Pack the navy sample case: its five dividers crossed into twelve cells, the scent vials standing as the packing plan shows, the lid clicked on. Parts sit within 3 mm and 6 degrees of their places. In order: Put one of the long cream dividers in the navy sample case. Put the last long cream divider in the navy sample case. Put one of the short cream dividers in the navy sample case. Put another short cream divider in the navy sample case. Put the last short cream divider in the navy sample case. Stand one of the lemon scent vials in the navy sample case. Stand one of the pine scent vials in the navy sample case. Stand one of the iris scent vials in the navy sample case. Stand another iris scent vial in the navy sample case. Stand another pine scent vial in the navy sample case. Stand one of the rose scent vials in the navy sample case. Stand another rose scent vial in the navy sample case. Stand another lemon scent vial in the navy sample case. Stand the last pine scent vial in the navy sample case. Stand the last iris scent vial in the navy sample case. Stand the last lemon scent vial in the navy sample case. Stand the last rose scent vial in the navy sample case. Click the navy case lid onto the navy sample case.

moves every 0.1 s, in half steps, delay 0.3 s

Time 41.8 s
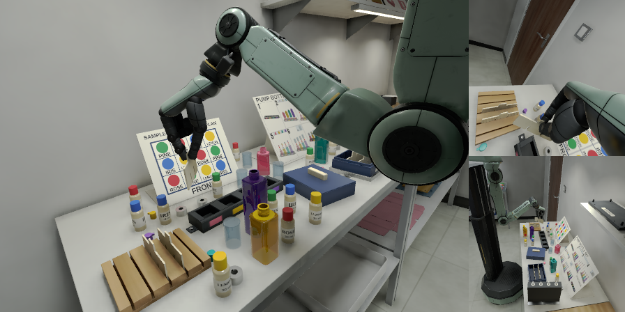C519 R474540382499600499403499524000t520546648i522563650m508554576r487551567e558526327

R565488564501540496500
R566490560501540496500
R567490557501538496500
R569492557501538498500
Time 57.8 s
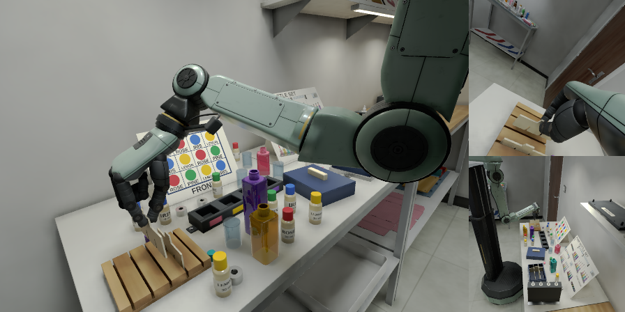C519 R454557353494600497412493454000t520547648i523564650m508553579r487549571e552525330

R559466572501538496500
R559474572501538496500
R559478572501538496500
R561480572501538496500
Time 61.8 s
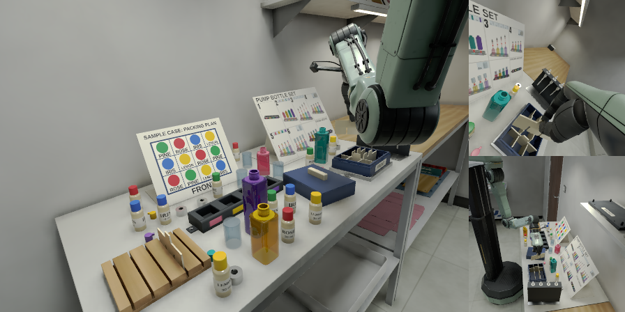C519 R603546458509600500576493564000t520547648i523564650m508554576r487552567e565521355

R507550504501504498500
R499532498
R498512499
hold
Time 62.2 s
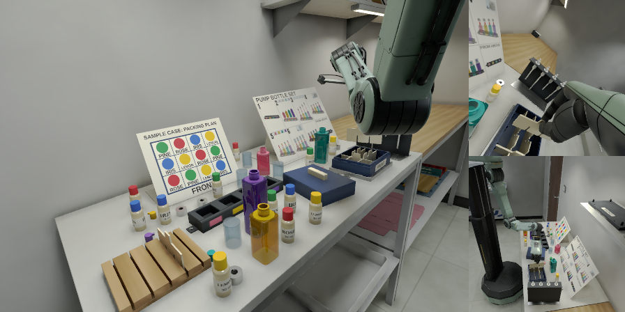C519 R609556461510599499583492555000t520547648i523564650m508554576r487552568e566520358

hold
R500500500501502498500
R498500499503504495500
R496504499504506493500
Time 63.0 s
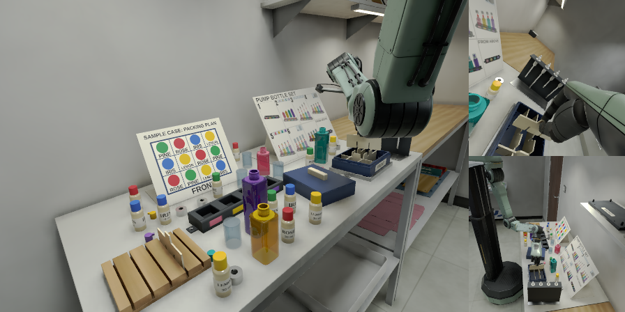C519 R609559461515599501585487551000t520547648i523564650m508554576r487552567e565521357

R501512502500504500500
R501508502
R502506499500502500500
R500504500
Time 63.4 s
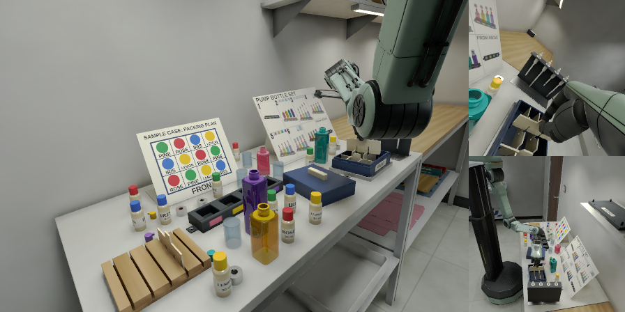C519 R609563461515599501585486550000t520547648i523564650m508554576r487552567e564521357

R499504502
R497504505
R495502506
R497502503502498501500
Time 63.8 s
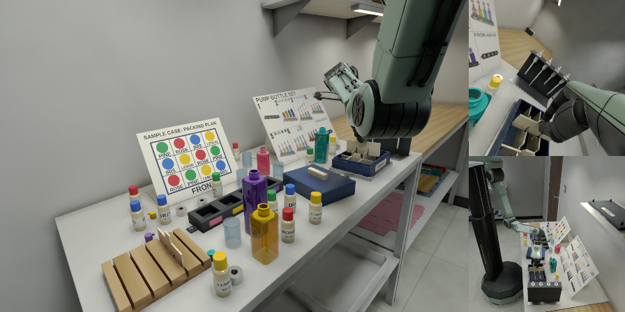C519 R609564461515599501586486549000t520547648i523564650m508554576r487552567e564521357

R500502500505496503500
R503504497505496503500
R505506496506496505500
R505508494506498505500
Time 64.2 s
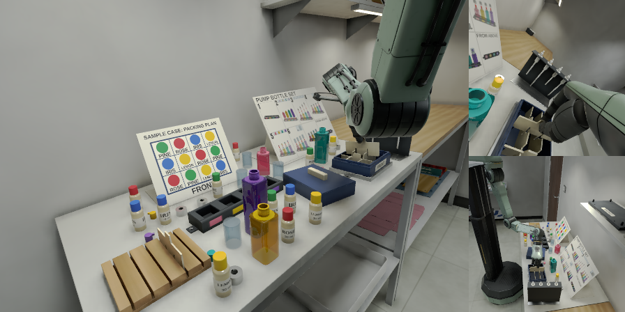C519 R608565462514599502586486550000t520547648i523564650m508554576r487552568e564521356

R503508497506500505500
R501508498
R501508498500502500500
hold
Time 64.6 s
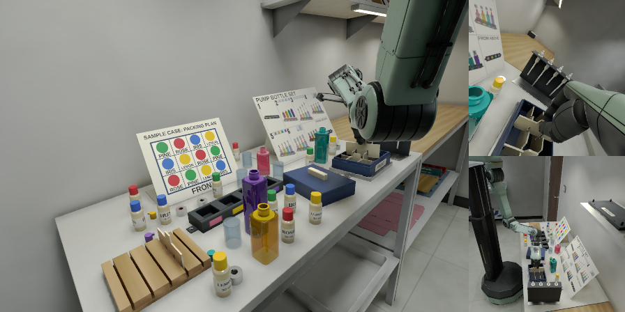C519 R609566461511599506585487551000t520547648i523564650m508554576r487552567e565522354

hold
hold
R499512498
R501524498
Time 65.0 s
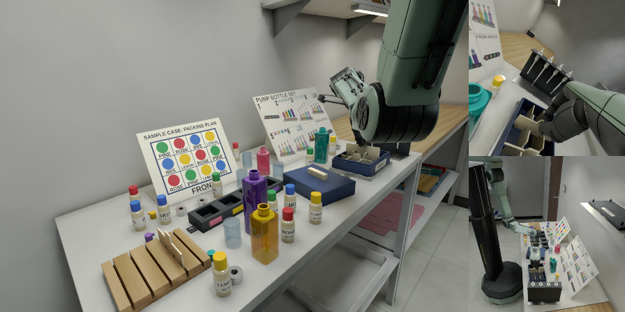C519 R610568461511599507586487550000t520547648i523564650m508554576r487552567e565522353

R501532498
R500532500
R500528500
R500520500
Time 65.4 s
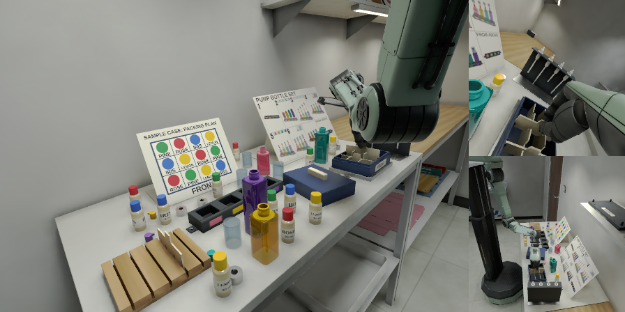C519 R610572461511599507586487550000t520547648i523564650m508554576r487552567e565522353

R500512500
hold
hold
Rt501505499i500496499
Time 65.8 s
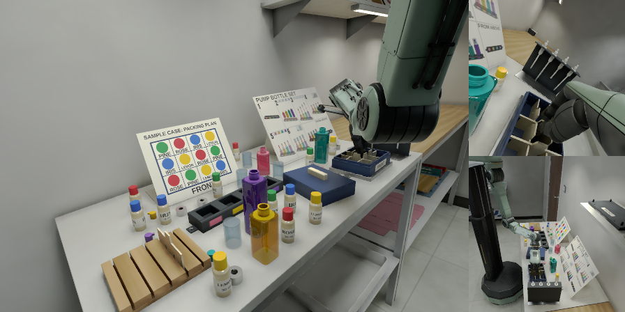C519 R610577461511599507586487550000t520547648i523564650m508554576r487552568e565522353

Rt500499500i500499500
Ri500501500
hold
Rt500499500i500501500
Ri500501500
Rt501495500i500505500m500500501r500500501
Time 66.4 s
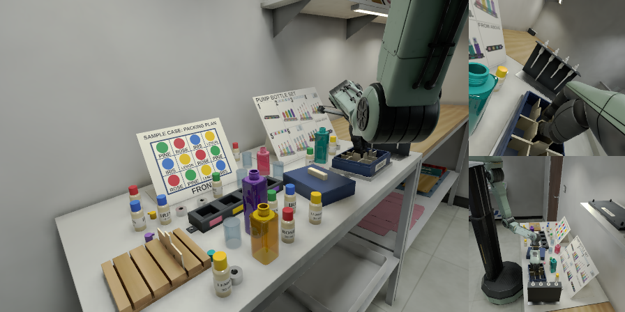C519 R610577461511599507586487550000t520545648i523565651m508554576r487552567e565522353

Rt500495500i499506500m500499506r500498505
Rm500499507r500497508
Rt499500500m500500504r500497508
R500488500m500498505r500499506
R500468500m500498505r500500504
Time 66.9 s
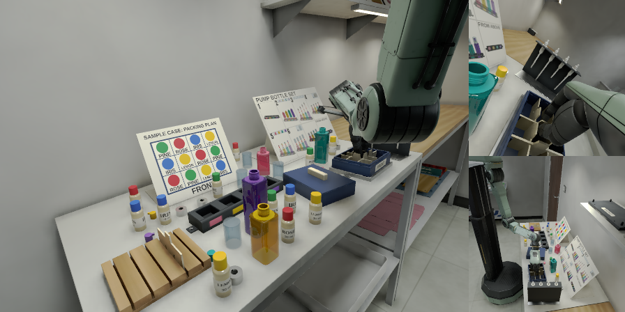C519 R610577461511599507586487550003t520540649i522571651m508552582r487549572e565522353

R493452496500496500500m500499504
R479446492500486500500m500501502
R462450486499478502500m500501502
R451456483499470502500
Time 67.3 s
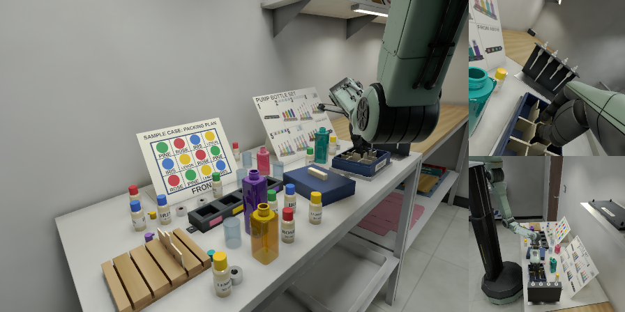C519 R609571460511599507585487551001t519541648i522572651m508551587r487548579e565522352

R444466479499466502500m500501501
R442474480499464502500
R442480480499462502500
R442486480497462505500
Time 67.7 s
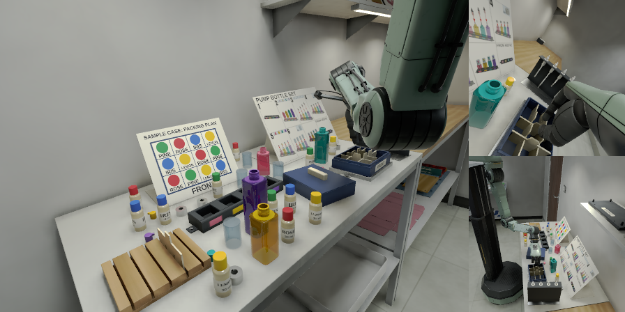C519 R600562457508599508575488566002t519541648i522572651m508552589r487548579e563524344

R440488480497464505500
R440488480499464502500
R441490478497462503500
R442490480497464505500
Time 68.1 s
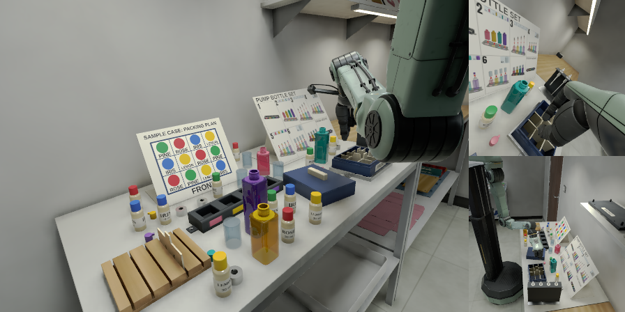C519 R587557453504600509553490584002t519541648i522572651m508552589r487548579e561525336

R442490480497464505500
R442490480497462503500
R440492480497462503500
R440492480497464503500
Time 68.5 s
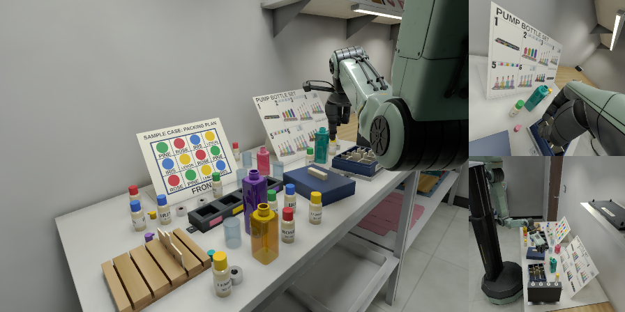C519 R572555447500600508525493597002t519541648i522572651m508552589r487548579e561526331

R439492478497464503500
R439492476497464503500
R441492478497464503500
R441494476496462501500
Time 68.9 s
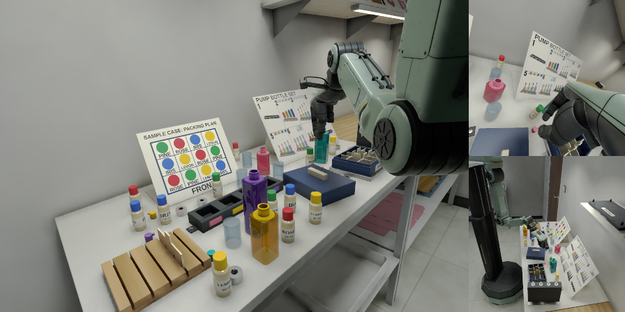C519 R561553443498600506501494600002t519541648i522572651m508552589r487548579e560526329

R438494475496462501500
R438494473497464503500
R439496470497464503500
R440496468496464501500
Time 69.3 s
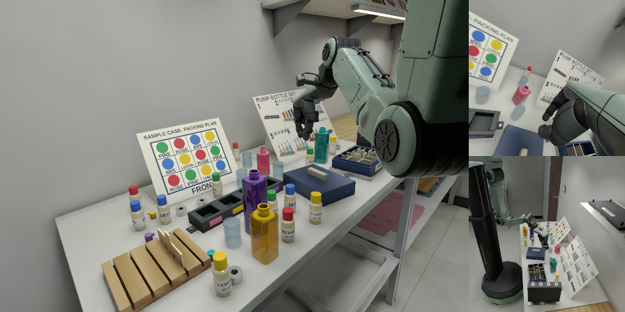C519 R547551438497600503472496596002t519541648i522572651m508552589r487548579e560526328

R438496466498464501500
R438496466499462502500
R437498462497462503500
R438498460496464501500
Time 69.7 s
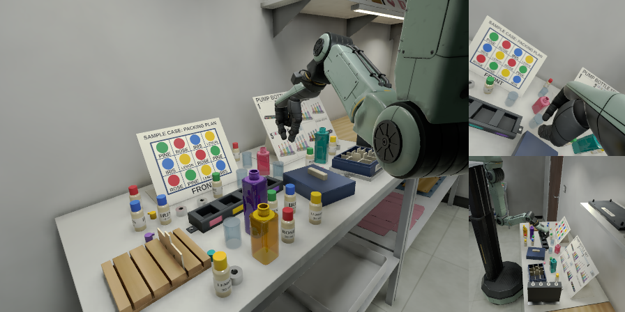C519 R534550431496600500447498585002t519541648i522572651m508552589r487548579e560526328

R437500458498464501500
R437500456498464501500
R438502452498464501500
R438502452499464502500
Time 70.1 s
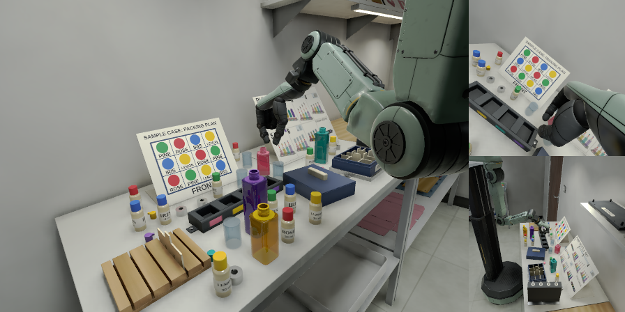C519 R518549421496600498423498564002t519541648i522572651m508552589r487548579e559526328

R438502447499462502500
R438504445499462502500
R437504444499464502500
R439506441499464502500
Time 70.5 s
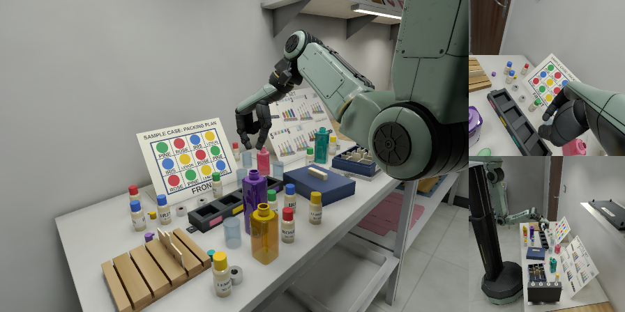C519 R506549411497600497410498543002t519541648i522572651m508552589r487548579e559526328

R440508439501464502500
R439510435501464502500
R440510430499464502500
R442510430499464504500
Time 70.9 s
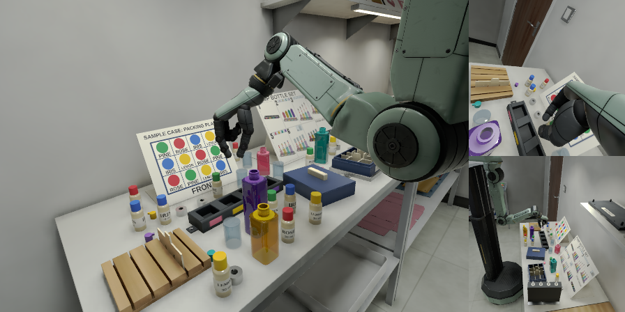C519 R491550397498600498401498513002t519541648i522572651m508552589r487548579e558526328

R442514430499464504500
R441516428499464504500
R440520426499464504500
R440528424499464504500
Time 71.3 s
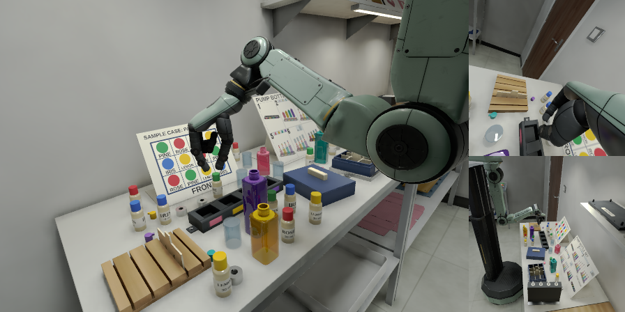C519 R478553381497600498401497485002t519541648i522572651m508552589r487548579e558526328

R443536427499466504500
R447544434499468504500
R462550451499476502500
R480550475
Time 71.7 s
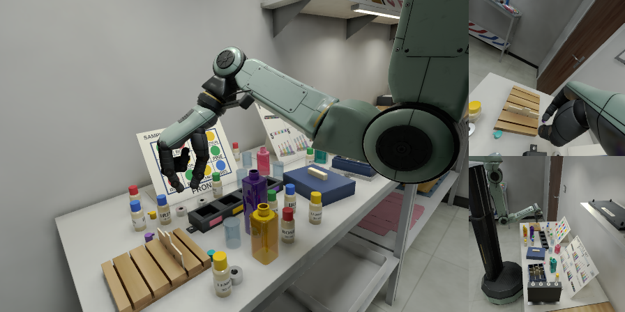C519 R465558365496600497409495459002t519541648i522572651m508552589r487548579e555526329

R494538493499498502500
R500518500
hold
R500502500
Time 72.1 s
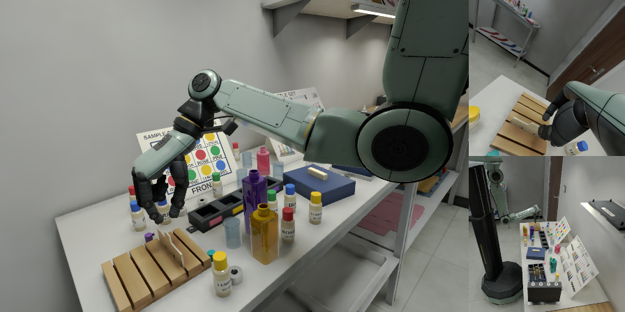C519 R459568358495600497414494449002t519541648i522572651m508552589r487548579e554526329

hold
R501508496
R500518487
R500528487
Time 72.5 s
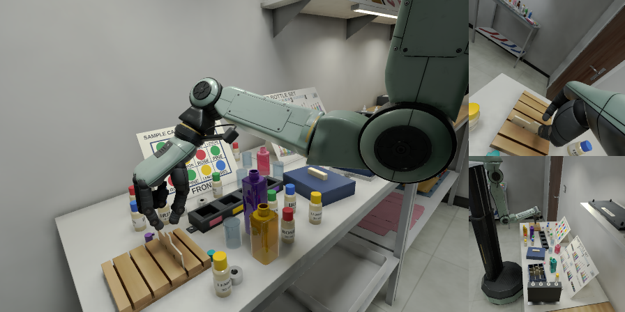C519 R459569358494600496414493449002t519541648i522572651m508552589r487548579e554526329

R500532494
R499524498
hold
hold
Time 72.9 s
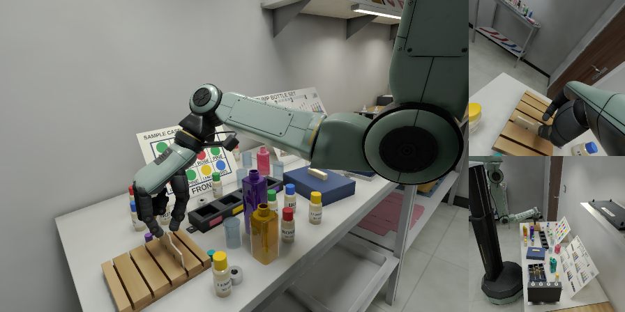C519 R459574356495600496414493449002t519541648i522572651m508552589r487548579e556526328

R500500500
hold
Rt500503500i500495500
Rt500504500i500494500
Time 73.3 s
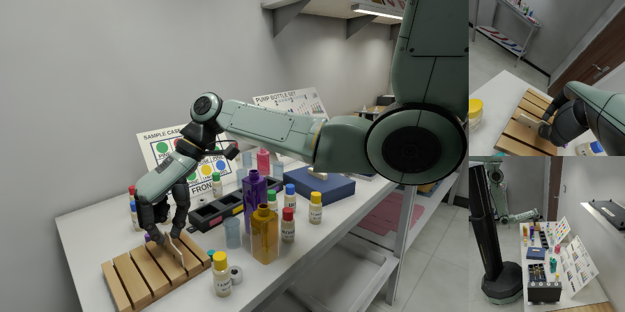C519 R459576356494600496414493449002t519541648i522572651m508552589r487548579e556526328

Rt500504500i501493499
Rt500504500i501494499
R500488500t500504500
R500470500t500501499i500498499
R500454500t501505498i501495498m500500498r500500499
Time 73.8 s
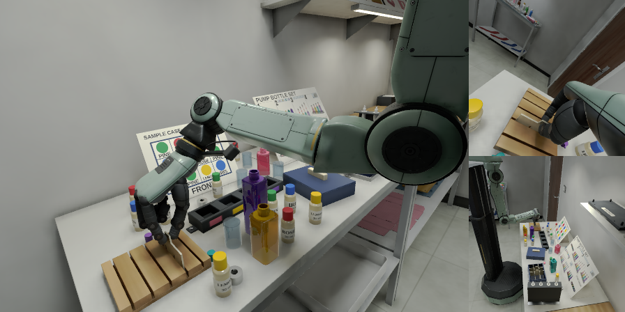C519 R459576356494600496414493449000t520545649i522565650m508552589r487548579e556526328

R500444500t501509497i502491497m500500496r500500496
R504440507499504498500t501509497
R514438521499510498500t501509497i501491497m500500496r500500496
R531440541499518498500m500500496r500500497
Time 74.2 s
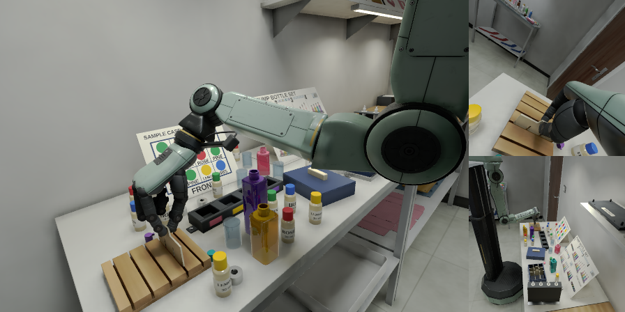C519 R459567356494600497414493449000t520546648i523564650m508553587r487548578e555526328

R547446559499528496500m500500496r500500497
R557456571499534496500i502491497m500500496r500501497
R560464574501536496500
R560472574501536496500m500500496r500501497
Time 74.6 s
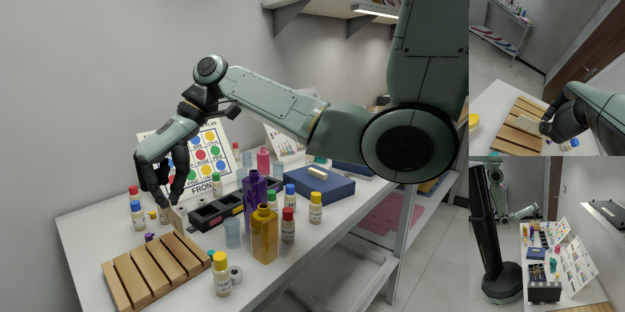C519 R466553364495600497408494461000t520546648i522563650m508553582r487549573e556526329

R560478574501538496500
R561480572501538496500m500501497r500501497
R562482569499536496500
R562484569499536496500
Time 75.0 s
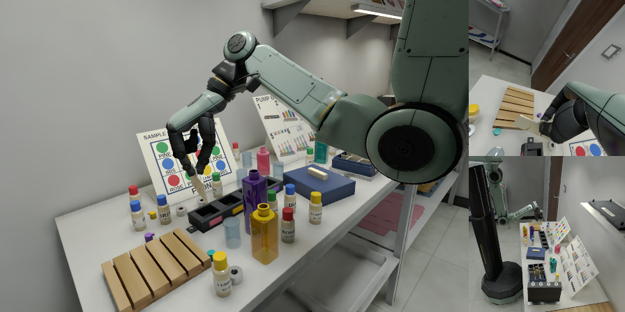C519 R477547378496600498401495485000t520546648i523563650m508553578r487550570e558526328

R564486567501536496500r500501499
R562488563501538496500
R563490558501538498500
R565492558501536498500
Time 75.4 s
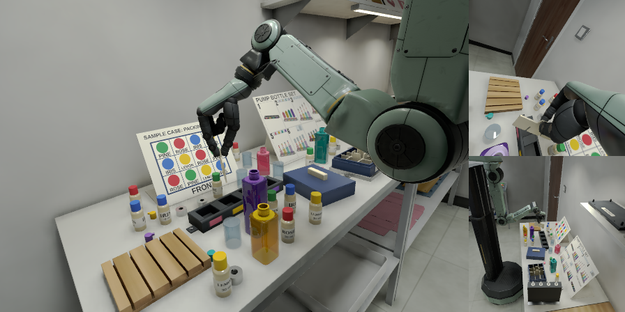C519 R491543394497600497401497513000t520546648i523563650m508554576r487551568e558526328

R567494555501536498500
R567496551501538498500
R566496547501538498500
R566496547503536497500
